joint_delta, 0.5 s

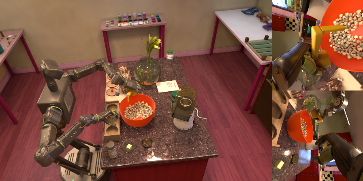R joints 129 80 -113 130 78 -36 -18, 471 -236 1168, 71 -7 -70, 34 91 25, 42, tips 15 19 124, 24 75 125, 6 76 125, -10 40 66, -21 39 59. L joints 103 16 -90 81 58 -97 39, 587 104 1132, 2 53 -84, -98 16 8, 67, tips 17 -6 125, 21 -88 126, 4 -89 125, -13 -90 121, -28 -85 109. Torso joints 449. Base. Camera 671 -1177 2267, -3 75 -66, 100 -2 -7

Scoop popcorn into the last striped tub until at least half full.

R499501499499500501498501t500499500i500500500r500500500l500500500 L495742530758544501528485t500469496i500516500m500509499r501503500l500500500 B500500500
